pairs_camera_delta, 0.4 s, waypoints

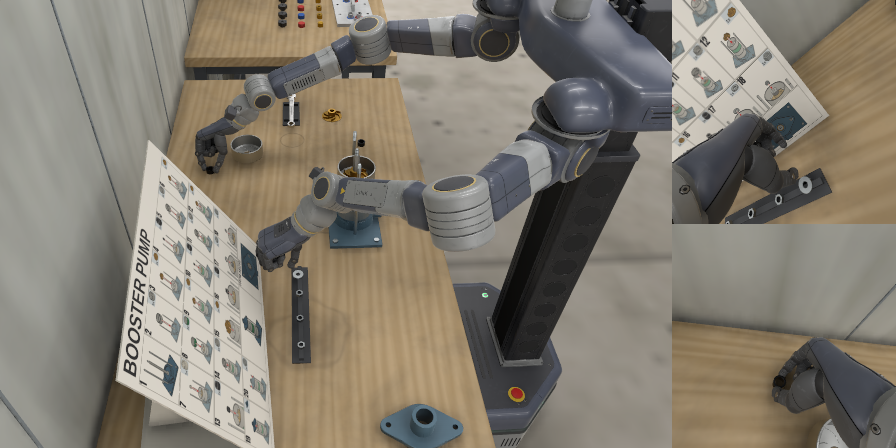R -325 -148 1481, -13 92 37, -96 -21 19, 8, tips 15 30 124, 15 61 126, 7 44 71, -10 40 63, -21 39 57. L -120 83 1205, -2 71 71, 100 -5 7, 21, tips 15 -22 125, 15 -72 126, 6 -43 74, -10 -40 66, -22 -39 60. Base. Camera 959, 2 -71 -70

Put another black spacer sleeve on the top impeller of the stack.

R: position x=+59 y=-26 z=-20 rotation rx=+0.1 ry=+0.0 rz=+0.1 grip=-8 thumb thumb_x=+0 thumb_y=+6 thumb_z=-1 index index_x=+1 index_y=-6 index_z=-2 middle middle_x=+0 middle_y=+0 middle_z=-4 ring ring_x=+0 ring_y=+1 ring_z=-2 little little_x=+0 little_y=+1 little_z=-3 | L: position x=+1 y=-1 z=+0 grip=+1 thumb thumb_x=+0 thumb_y=+0 thumb_z=+0 index index_x=+0 index_y=+0 index_z=+0 middle middle_x=+0 middle_y=+0 middle_z=+0 ring ring_x=+0 ring_y=+0 ring_z=+0 little little_x=+0 little_y=+0 little_z=+0 | base forward=-1 left=+0 turn_left=+0.0
